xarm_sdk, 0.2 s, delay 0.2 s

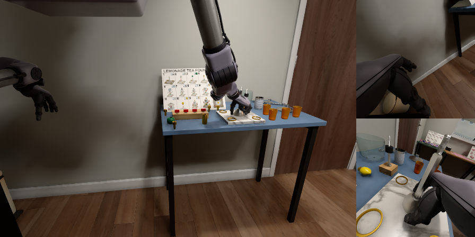R 495 -604 36, 32 -5 -95, 0 -100 5, 64, tips 16 7 125, 24 86 126, 5 87 126, -12 42 58, -27 39 53. L 346 344 125, 0 0 -100, -100 0 0, 96, tips 15 12 123, 26 -105 124, 5 -106 125, -16 -106 122, -40 -102 103. Base. Camera -473 -143 361, 94 -10 -33, -11 -99 -1
right.set_servo_cartesian([495.1, -603.7, 36.3, 177.0, -18.8, 0.7])
right.set_gripper_position(569)
right.move_thumb(15.8, 7.3, 124.6)
right.move_index(24.0, 85.9, 125.8)
right.move_middle(5.0, 87.3, 125.7)
right.move_ring(-11.6, 41.8, 58.0)
right.move_little(-27.5, 39.0, 52.9)
left.set_servo_cartesian([345.9, 343.8, 124.9, -180.0, 0.0, -90.0])
left.set_gripper_position(850)
left.move_thumb(15.0, 12.0, 123.1)
left.move_index(25.9, -105.4, 124.4)
left.move_middle(5.0, -106.2, 125.3)
left.move_ring(-16.1, -106.3, 121.7)
left.move_little(-39.7, -102.0, 103.2)
base.move(0.0, 0.0, 0.0)

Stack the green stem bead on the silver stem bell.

right.set_servo_cartesian([475.0, -604.9, 84.4, 177.0, -18.9, 4.5])
right.set_gripper_position(642)
right.move_thumb(14.8, 2.4, 124.6)
right.move_index(24.6, 90.0, 125.7)
right.move_middle(5.0, 91.0, 125.7)
right.move_ring(-11.6, 40.5, 65.0)
right.move_little(-27.2, 38.1, 59.3)
left.set_servo_cartesian([345.7, 343.8, 125.2, -180.0, 0.0, -90.0])
